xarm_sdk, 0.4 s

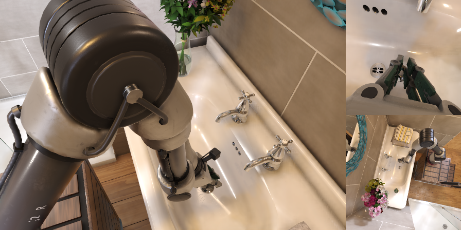R 747 32 807, 50 -8 -86, -16 -99 0, 13. Camera 516 -232 1522, 22 61 -76, 94 -33 1
arm.set_servo_cartesian([746.7, 31.9, 807.0, -179.8, -30.5, -9.4])
arm.set_gripper_position(99)

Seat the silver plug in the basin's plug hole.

arm.set_servo_cartesian([746.5, 44.5, 800.7, -179.8, -30.4, -9.4])
arm.set_gripper_position(4)
